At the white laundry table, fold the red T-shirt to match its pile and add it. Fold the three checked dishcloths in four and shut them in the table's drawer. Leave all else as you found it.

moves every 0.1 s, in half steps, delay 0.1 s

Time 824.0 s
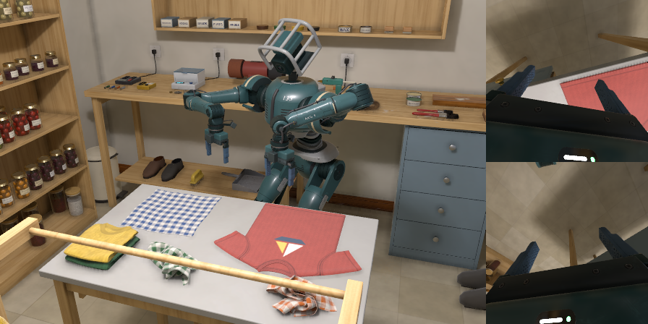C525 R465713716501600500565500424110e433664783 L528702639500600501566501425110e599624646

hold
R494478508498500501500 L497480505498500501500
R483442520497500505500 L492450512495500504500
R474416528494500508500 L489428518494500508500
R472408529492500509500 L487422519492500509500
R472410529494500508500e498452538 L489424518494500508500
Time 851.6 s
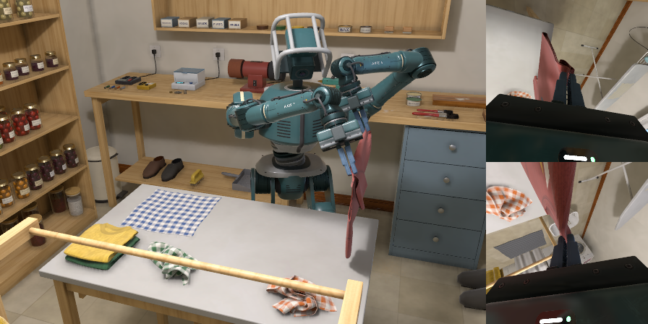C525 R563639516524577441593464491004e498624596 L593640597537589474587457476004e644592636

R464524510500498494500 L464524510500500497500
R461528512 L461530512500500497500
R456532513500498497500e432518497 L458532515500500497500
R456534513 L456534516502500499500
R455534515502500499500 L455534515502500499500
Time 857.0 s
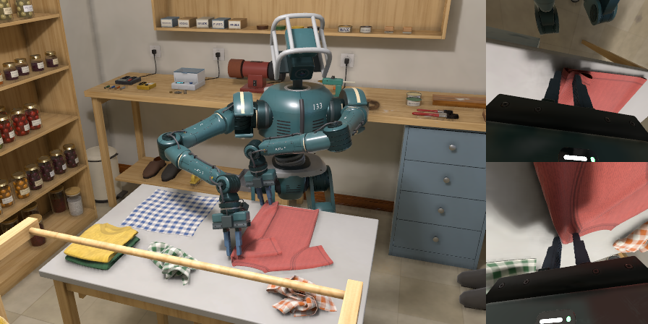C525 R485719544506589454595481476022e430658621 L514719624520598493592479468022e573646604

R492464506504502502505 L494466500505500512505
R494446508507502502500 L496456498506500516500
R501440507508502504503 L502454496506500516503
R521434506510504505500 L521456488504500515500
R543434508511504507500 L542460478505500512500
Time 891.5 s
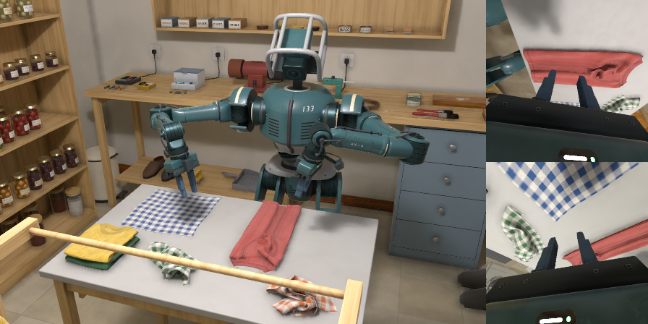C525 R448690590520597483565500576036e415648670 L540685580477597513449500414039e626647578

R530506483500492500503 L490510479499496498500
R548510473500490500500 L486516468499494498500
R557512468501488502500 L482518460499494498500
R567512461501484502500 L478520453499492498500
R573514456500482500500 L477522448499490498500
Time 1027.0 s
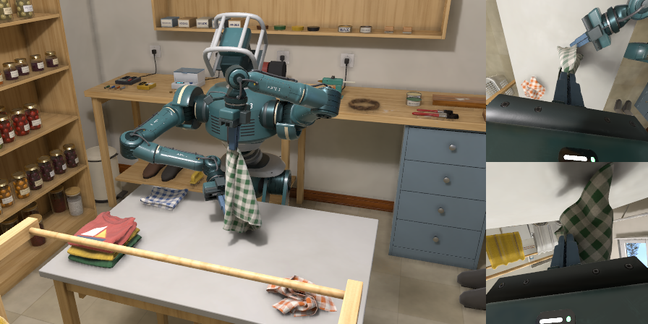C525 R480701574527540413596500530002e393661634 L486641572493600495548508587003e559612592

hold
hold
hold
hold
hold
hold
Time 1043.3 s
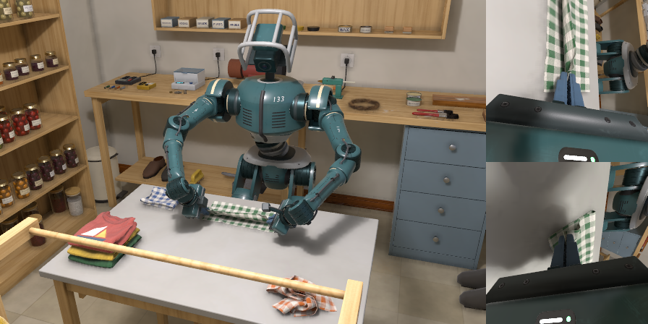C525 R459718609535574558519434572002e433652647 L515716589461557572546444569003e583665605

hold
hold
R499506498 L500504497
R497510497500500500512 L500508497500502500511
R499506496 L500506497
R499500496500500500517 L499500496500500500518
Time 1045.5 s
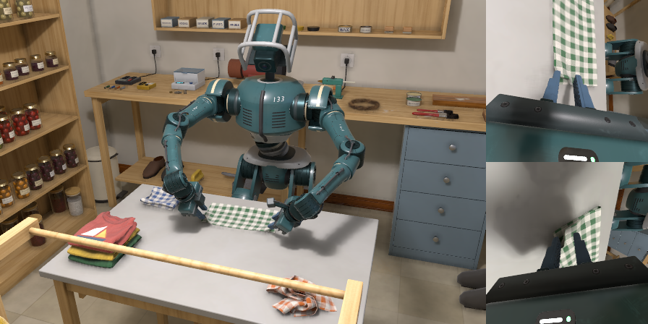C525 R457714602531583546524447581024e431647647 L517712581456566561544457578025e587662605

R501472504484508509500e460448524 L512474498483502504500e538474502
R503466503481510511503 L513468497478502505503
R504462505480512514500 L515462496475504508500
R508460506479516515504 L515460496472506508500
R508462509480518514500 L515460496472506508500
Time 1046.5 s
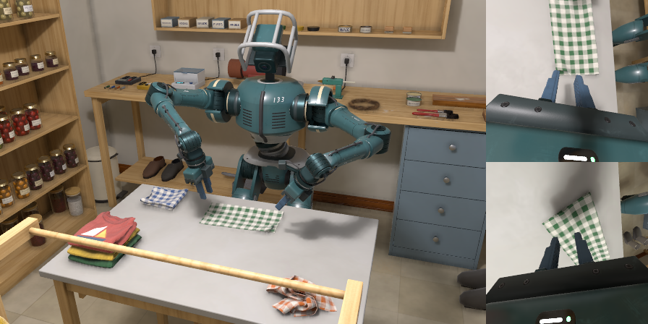C525 R462697606517598511556481581028e417620662 L524693580452582532556500583028e608649610

R526472515489528509500e509454516 L516462510473514505500
R529474515492528509500 L515464511474514504503
R530478514494526508500 L513468512477514504500
R529480512492526506500 L512470511479514503500
R526484512495522504500 L511476509483512501500
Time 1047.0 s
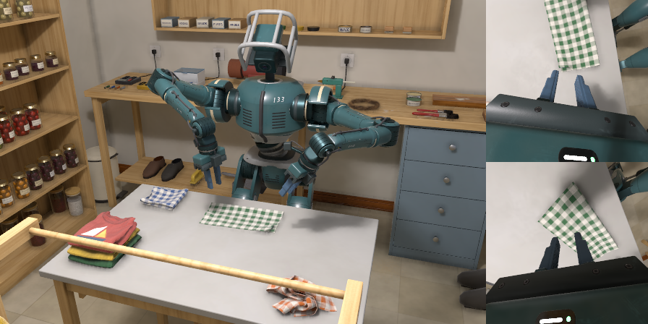C525 R469691610510600499575493565028e420610665 L528684583452586519566521572031e616645614

R521490509497516503500 L506482508487510500500
R511496504 L504492505
R501498502500504500500
hold
hold
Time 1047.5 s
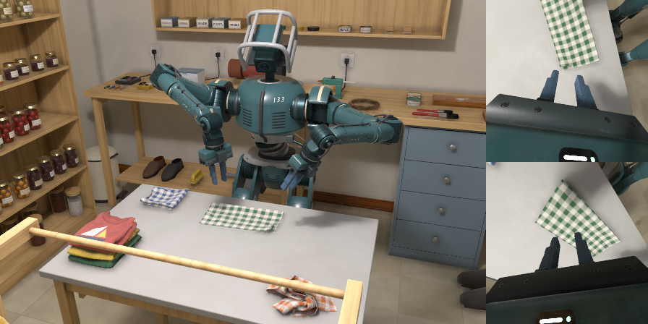C525 R472689611508600497581495559028e422607666 L529682584453587516569525568031e618645615

R509502498501504502500 L505496496496504498500
R518502493501508502503 L509492492490510498500
R526502491503514500500 L514488486486516496500
R531502490502518499500 L519488482483520496500
R536506490502520499500e534492481 L522486479480524496500
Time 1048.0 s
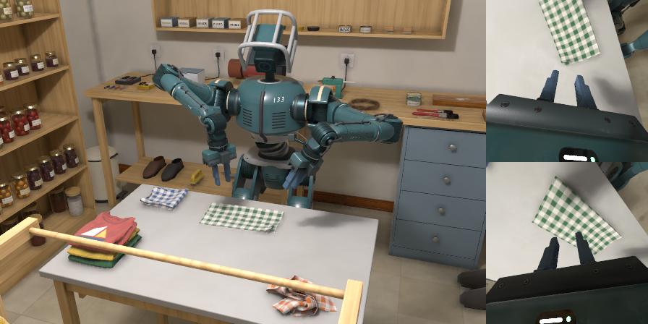C525 R476690609508600498586495551031e426607663 L531680581456589513576529558031e618643615

R538506489503522500500 L523484478479526494500e501486502
R539506488501522502500 L525484476479526491500e496482498
R538508489501522502500 L522484476479528491500
R536508490503522500500 L522484476479528491500
R538508489503520500503 L522484476481528493500
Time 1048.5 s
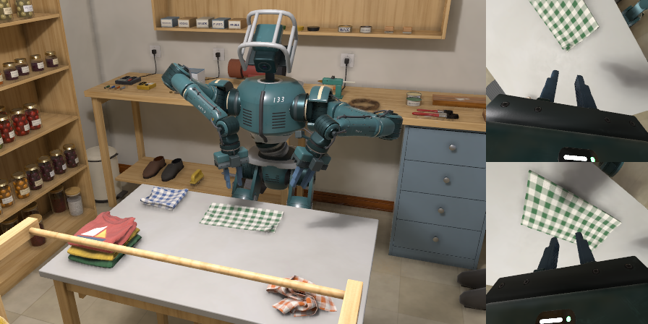C525 R487692606506600498595495531031e437606657 L538675574465594504590532528031e617640615

R536508490501520502500 L522484476482528491500
R535510489501520502500 L522484476482528491500
R533510490501520502500 L522484476482528491500
R533510490501518502500 L519486476482530491500
R533510490501518502500e538502486 L519486476484530490500
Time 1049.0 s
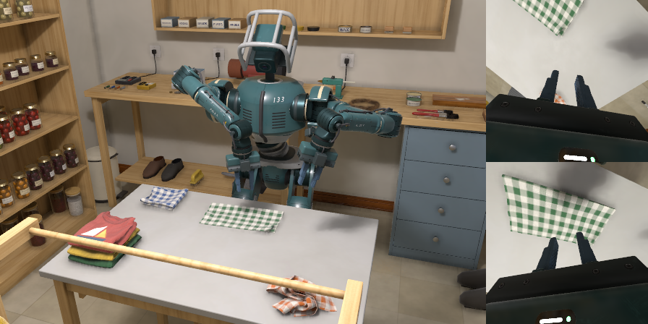C525 R496694603504600499599496515034e446607652 L543671568472596498596528501031e616638614

R531512490500518500500e536502487 L519486476484530490500
R531512490500518500500 L520486475484530490500
R531510490501516502500 L519486476485530489500
R529512491501516502500e527520485 L516486476485530489500
R529514491501516502500e518526484 L516486476487530490500
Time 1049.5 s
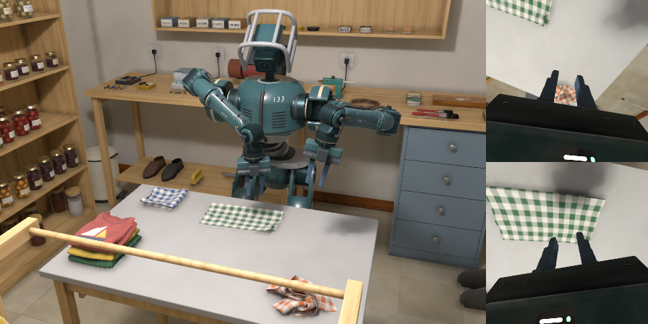C525 R505698600502600499600498497034e455610649 L548667561480597490593516467031e614636614

R528514492501516502500e517530483 L518486474487530490500
R528514489501516502500e521526485 L518486474488530489500
R526516491501516504500e524528485 L516488473488530489500
R526518491501514504500e521532485 L515486474488532489500
R526518494501514502500e518534484 L516486473490532488500
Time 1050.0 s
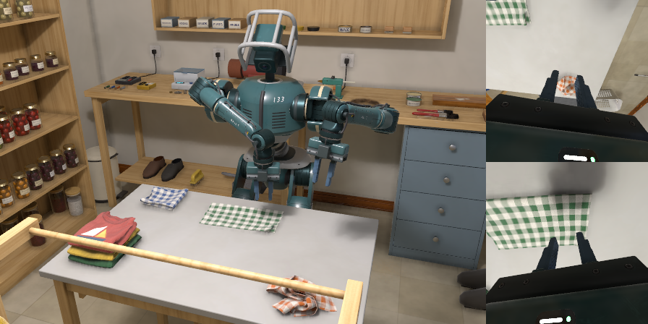C525 R511701598499600500599501484034e461618644 L552664555485598485582504443031e612634613

R525518492501514502500e518534487 L515486474490530488500
R525520492500514503500e521530490 L515488474490530488500
R522520492500512503500e521530490 L515488474490532488500
R520518493500512503500e522526492 L513488476491530489500
R519516494501510504500e519528494 L510490478492526491500
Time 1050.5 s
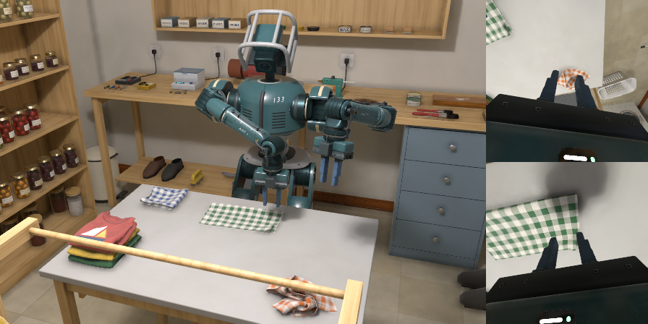C525 R517706596497600501596503472034e466626642 L556661548490597480563490423031e610632612

R515514496500508503500 L509492482494520492500
R510512497501506502500 L505494488495516494500
L502496493
R502502499 L500500497499502498500
hold
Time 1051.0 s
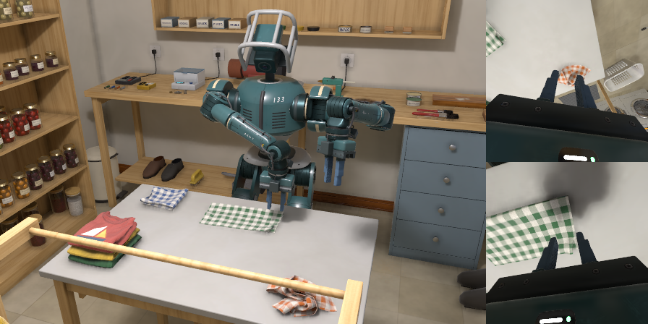C525 R520708595495600502595505468034e469629641 L558659545492597477553485416031e608631611

hold
R499514498e492520496
R500528497e492536494
R499536496e495538494
R499534496e502528496
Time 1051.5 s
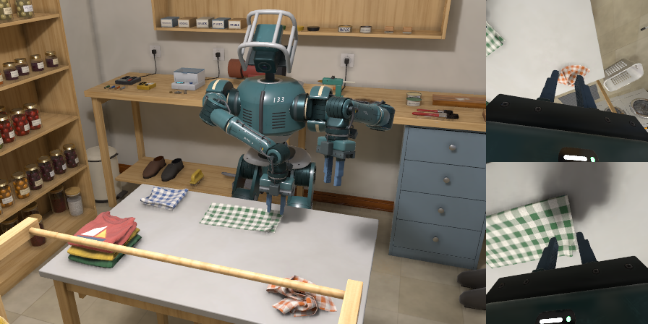C525 R519713594495600502595505468034e468635640 L557659545492597477553484416031e608631611

R499534496
R499534496
R497526497e496526498
R500518500e494522500
R500514500e497516500
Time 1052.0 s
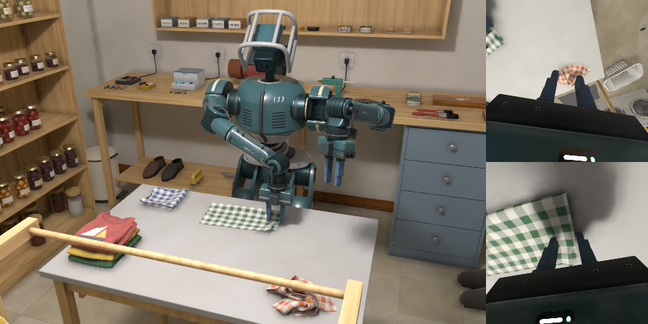C525 R519721594495600502595505468034e468642639 L557659545492597477553484416031e609631611

R500512500
R500506500 L500498500
R500502500500502500495
R496502501
R494502502500500500492
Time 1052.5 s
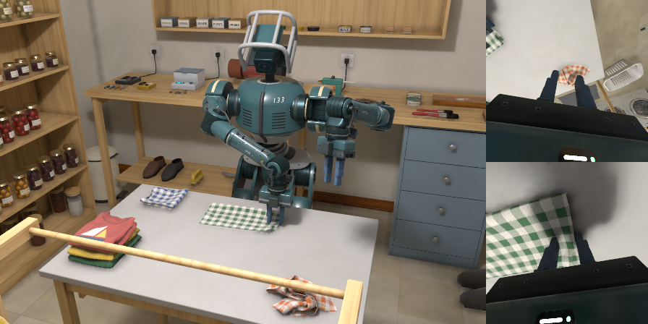C525 R519722594495600502594506467025e468643639 L557659545492597477553484416031e608632611

R494502502
R494502502500500500491
R493502504
R493504504500498500494
R491504502
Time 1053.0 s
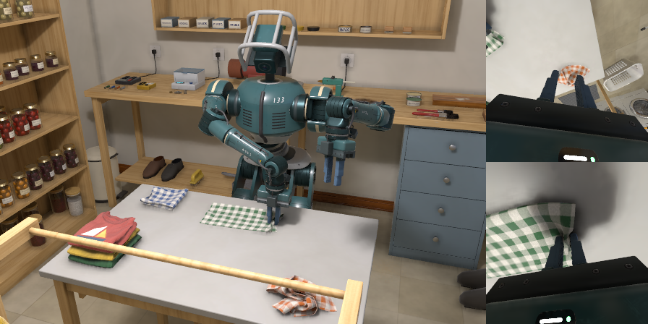C525 R517722595495600502595506468009e466642639 L557659545492597477553484416031e608632611

R493504501
R491504502500500500495
R491504502
R494504502
hold
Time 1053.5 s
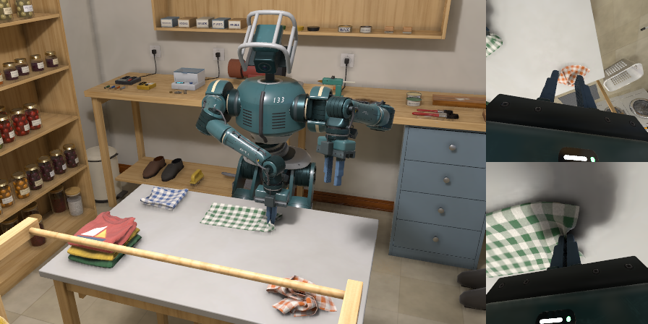C525 R516722595495600502595505468003e464642639 L557659545492597477553484416031e608632611

hold
R498502501500500500490
R497492503500500497500
R494478502499500496500
R494470502499500496500
R496468501499500496500
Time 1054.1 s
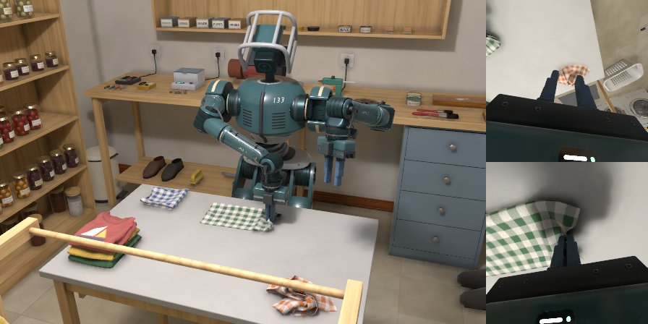C525 R515718596498600501595503468003e461639639 L557659545492597477553484416031e608632611

R496468501499500496500
R494472502499500496500
R497482503
hold
hold
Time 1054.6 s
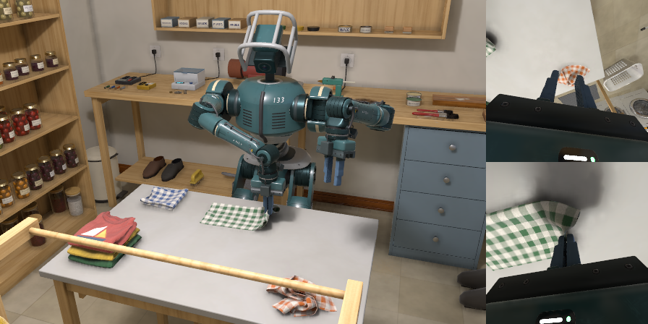C525 R514713596500600500595500468003e458636640 L557659545492597477553484416031e608632611

hold
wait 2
R494490500499500496500e487486503
R488480502498500491500
R480468504495500488500
R475464508494500484500
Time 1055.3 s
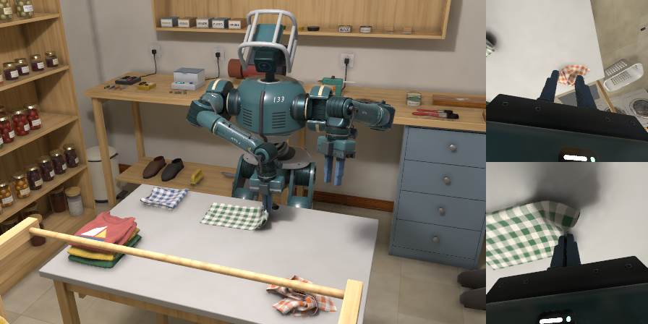C525 R512709596505600498595495468003e452633641 L557659545492597477553484416031e609631611

R468462509493500482500
R462464511493500480500
R458468512493500480500
R454472513495500478500
R451476513493500480500e422502540
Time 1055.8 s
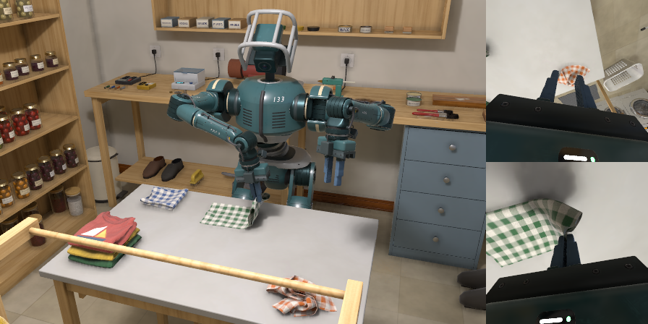C525 R503701599521597492592478469003e431630649 L557659545492597477553484416031e609631611

R449478514493500480500e425502545
R448484516493498480500
R448490516493498480500
R448500516495500478500
R448506516493500480500
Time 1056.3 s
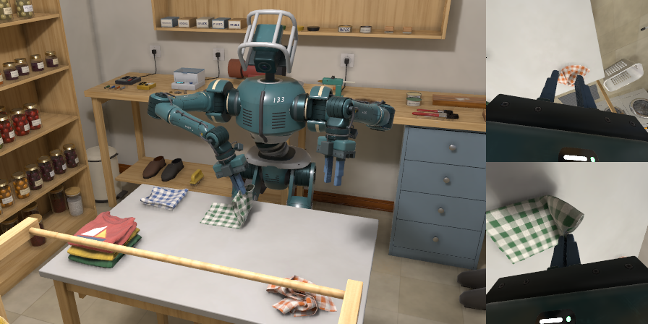C525 R489696603539591486586458471003e412634662 L557659545492597477553484416031e608631611

R448514516494500481500
R448518516494500481500
R451522513494500481500e459532553
R455526512494500481500
R458532509494500484500
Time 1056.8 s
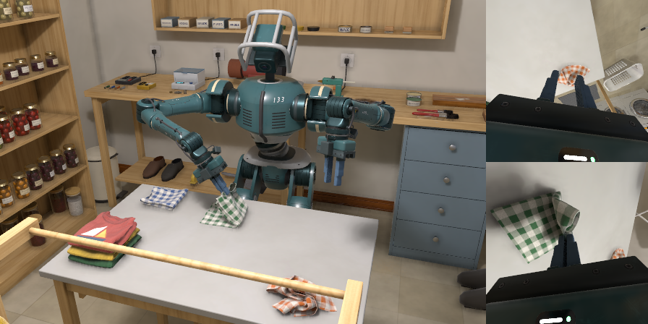C525 R476701607555581481577442474003e400644677 L557659545492597477553484416031e608631611

R461536510496500485500
R468538509495500488500
R474540506497500490500
R481536506498500491500
R487528503498502494500
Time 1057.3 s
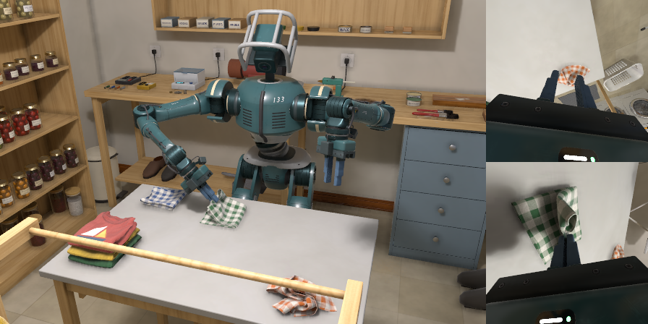C525 R467711610565573478569432477003e396653685 L557659545492597477553484416031e608631611

R493514501
hold
R500500500
hold
hold
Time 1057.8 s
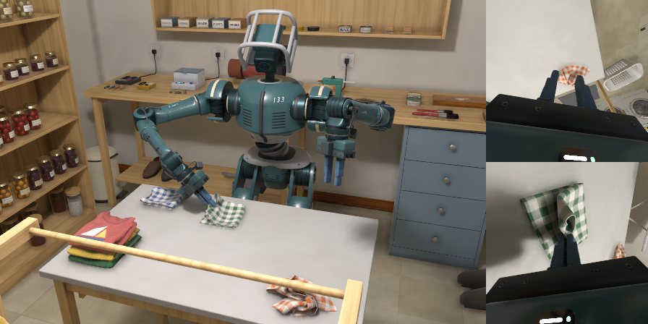C525 R466713610565572477568431477003e395655686 L557659545492597477553484416031e608631611

hold
R494510502497498487500
R485520504493498477500
R481524506491500474500
R487520503490502479511
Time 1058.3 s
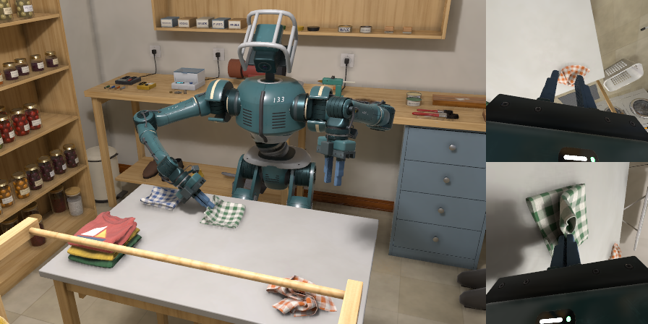C525 R464716611574562475559422480003e395661690 L557659545492597477553484416031e608631611

R491512502495502488500
R496502501499500496513
R496496501
R494496502
R485498504501500502500
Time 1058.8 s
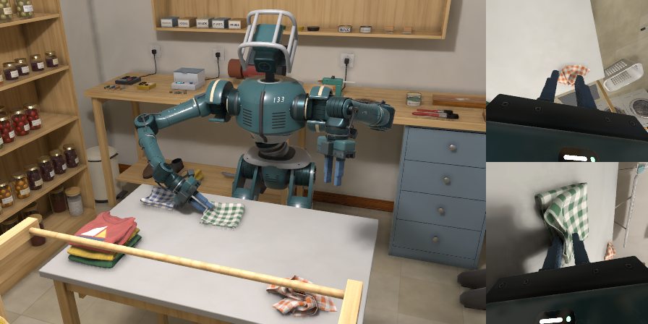C525 R462717612577558474555418482020e394664693 L557659545492597477553484416031e608631611

R478498508501500504500e494484508
R469498510503500510500
R466496513506500516500
R465492511507500520500
R471486509508500525506
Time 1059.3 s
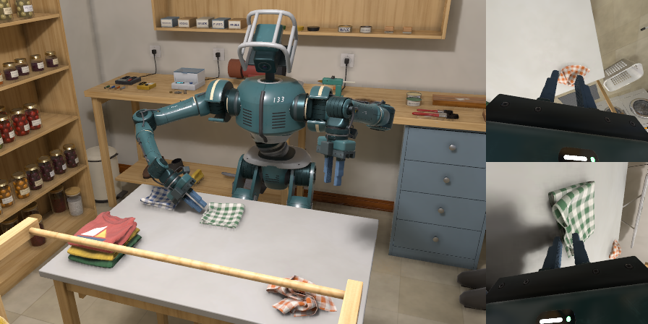C525 R454716614571566476563425479020e392658695 L557659545492597477553484416031e608631611

R493472504509500529500
R512458495507500533500
R522452492506500535500
R523452493507502536500
R523452493507502533500
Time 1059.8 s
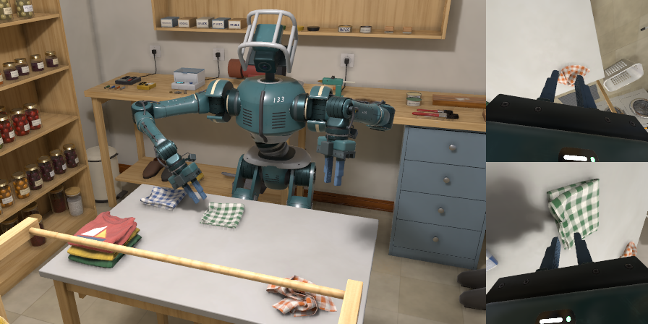C525 R457705613544588481584452474026e394646688 L557659545492597477553484416031e608631611

R526452494507502533504
R535454491509502532500e538444436
R543460489510502533500e547438431
R546462490510502533500
R548462491510502533500
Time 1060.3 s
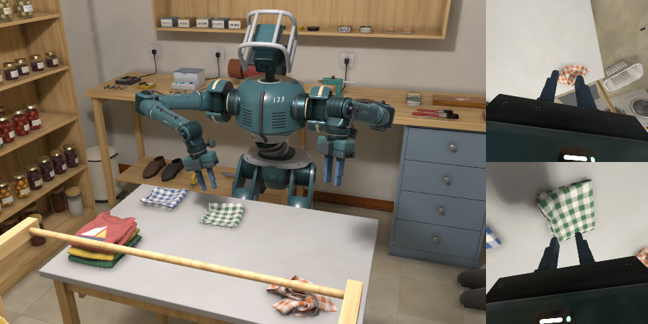C525 R465694611518598487593479470030e404631672 L558659545492597477553484416031e608631611

R548462491509502532500
R545464491509502529500
R529476494506502519500
hold
hold
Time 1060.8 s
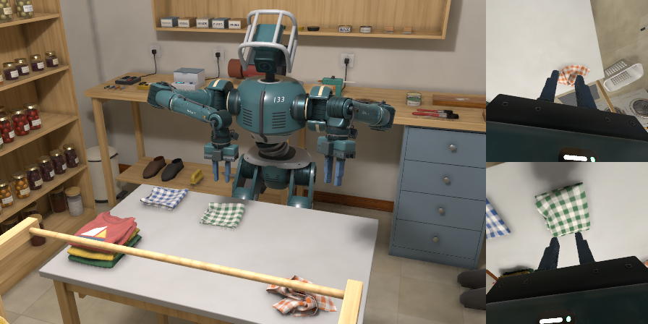C525 R474687609497600493595500468030e418622660 L558659545492597477553484416031e608631611

hold
B501500500
B505505503
B512513507
B520522510
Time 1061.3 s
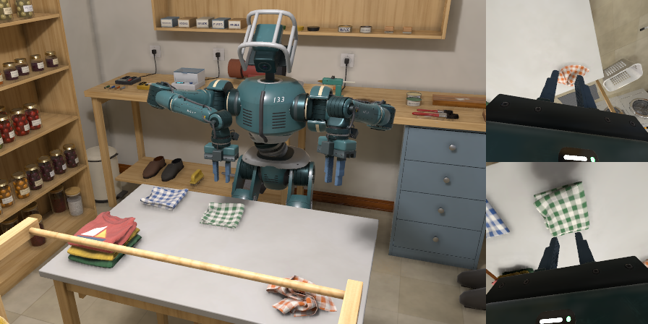C525 R477687604498600493595500469030e420623656 L561659542493597477554484417031e611631609

B525527513
B526528514
B523525512
B517519509
B508510505
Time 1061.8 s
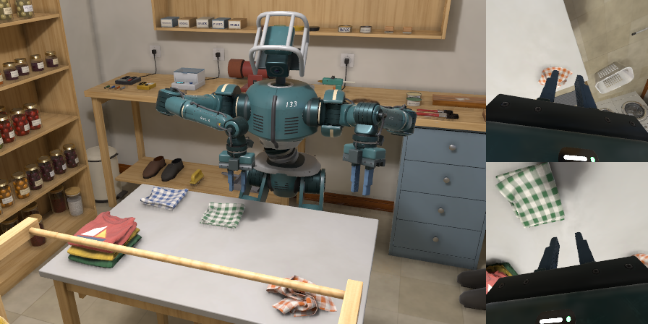C525 R490687588498600493596500473030e431623636 L577659528493597477557485419031e624631597

hold
B500499500
B501500500
B502502501
B503504502
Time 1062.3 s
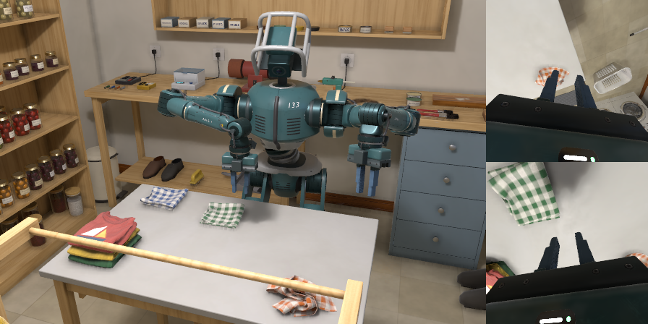C525 R490687587498600493596500473030e432623635 L578659527493597477557484420031e625631597

B504504502
B505505502
B505505502
B505506503
R500500500 B506506503
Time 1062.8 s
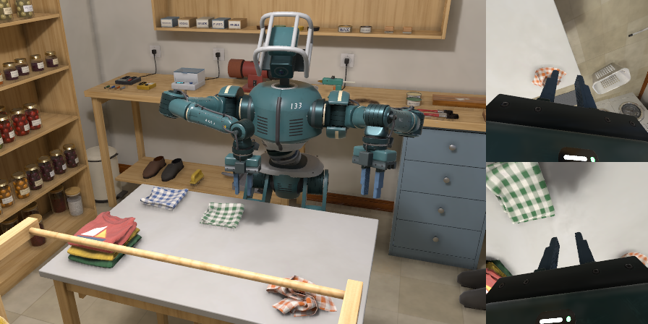C525 R493687583498600493597500474030e434623631 L581659525494597476558484420031e628631594

B506507504
B507507504
B507508504
B507508503
B507508503
